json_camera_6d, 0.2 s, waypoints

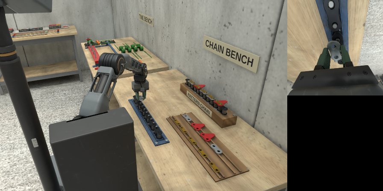R -17 7 1420, 4 88 47, -94 19 -27, 32. Base. Camera 770, -4 -88 -47
{"arm": {"position": [-0.017, 0.007, 1.420], "rotation": [0.325, 0.434, -0.840, -0.945, 0.185, -0.270], "gripper": 0.032}, "base": [0.000, 0.000, 0.000]}

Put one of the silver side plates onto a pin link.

{"arm": {"position": [-0.036, 0.000, 1.445], "rotation": [0.326, 0.438, -0.838, -0.945, 0.185, -0.270], "gripper": 0.022}, "base": [0.000, 0.000, 0.000]}
